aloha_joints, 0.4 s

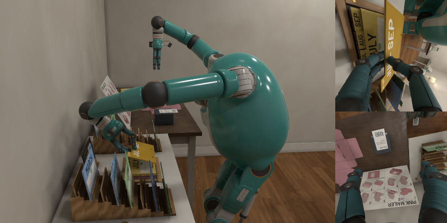R joints 106 95 -58 109 116 -110 -45, 386 -343 367, 1 0 -100, 0 100 0, 126, tips 0 -75 146, 12 74 147, -12 74 147. L joints 93 48 -90 57 -54 110 -144, 446 236 106, -72 -10 -68, -68 -10 73, 0, tips 0 -1 142, 12 -14 149, -12 -14 149. Torso joints 452. Base. Camera 285 1313 576, 2 -96 -28, -100 -3 1
[1.628, 0.840, -1.565, 1.001, -0.937, 1.923, -2.507, 0.00, 0.000, -0.001, 0.142, 0.012, -0.014, 0.149, -0.012, -0.014, 0.149, 1.857, 1.659, -1.012, 1.903, 2.016, -1.916, -0.785, 1.00, 0.000, -0.075, 0.146, 0.012, 0.074, 0.147, -0.012, 0.074, 0.147, 0.452, 0.000, 0.000, 0.000]

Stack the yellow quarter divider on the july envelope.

[1.613, 0.825, -1.567, 0.980, -0.948, 1.914, -2.522, 0.00, 0.000, -0.008, 0.139, 0.012, 0.001, 0.143, -0.012, 0.001, 0.143, 1.858, 1.659, -1.012, 1.903, 2.016, -1.916, -0.785, 1.00, 0.000, -0.075, 0.146, 0.012, 0.074, 0.147, -0.012, 0.074, 0.147, 0.452, 0.000, 0.000, 0.000]
